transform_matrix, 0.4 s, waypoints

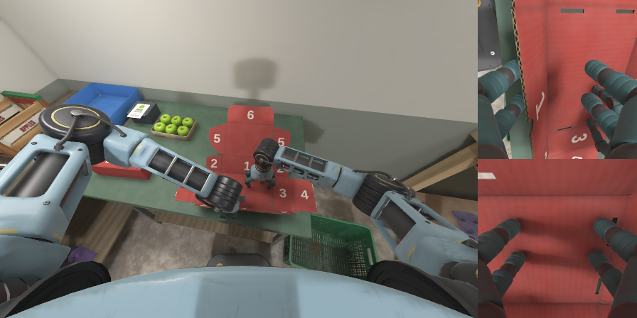R 434 -89 17, 0 0 -100, -8 -100 0, 67, tips 19 -42 132, 19 41 131, -19 41 131, -19 -42 131. L 331 27 79, 27 -2 -96, 96 -7 27, 52, tips 19 33 131, 19 -36 131, -19 -36 131, -19 33 131. Base. Head 0 55. Camera 123 0 640, 57 0 -82, 0 -100 0
right matrix: 0.997 -0.079 0.003 0.434 -0.079 -0.997 0.000 -0.089 0.003 0.000 -1.000 0.017; gripper: 0.067; thumb: 0.019 -0.042 0.132; index: 0.019 0.041 0.131; middle: -0.019 0.041 0.131; ring: -0.019 -0.042 0.131
left matrix: 0.076 0.959 0.274 0.331 0.997 -0.074 -0.018 0.027 0.003 0.275 -0.962 0.079; gripper: 0.052; thumb: 0.019 0.033 0.131; index: 0.019 -0.036 0.131; middle: -0.019 -0.036 0.131; ring: -0.019 0.033 0.131
base: 0.000 0.000 0.000
head: -0.002 0.958

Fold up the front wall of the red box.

right matrix: 0.997 -0.074 -0.007 0.433 -0.074 -0.997 -0.002 -0.089 -0.006 0.002 -1.000 0.010; gripper: 0.049; thumb: 0.018 -0.033 0.131; index: 0.019 0.027 0.130; middle: -0.019 0.026 0.130; ring: -0.019 -0.028 0.130
left matrix: 0.076 0.964 0.256 0.395 0.997 -0.074 -0.017 0.022 0.002 0.257 -0.966 0.074; gripper: 0.045; index: 0.019 -0.028 0.130; middle: -0.019 -0.028 0.130
